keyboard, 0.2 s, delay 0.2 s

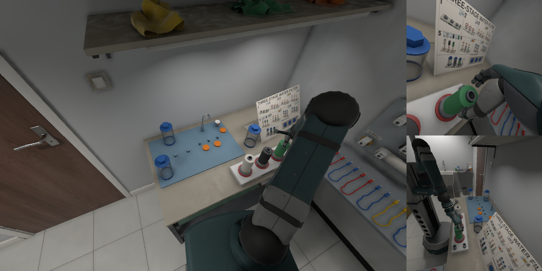R 480 721 577, 0 100 0, 57 0 82, 68, tips 15 5 125, 23 88 125, 7 88 126. Base. Head -10 49. Camera 893, 0 75 66, 100 0 0

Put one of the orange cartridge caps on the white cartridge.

> a32 r11 w8 q3 x13 thumb 0 4 0 index 0 -3 0 middle 0 -3 0
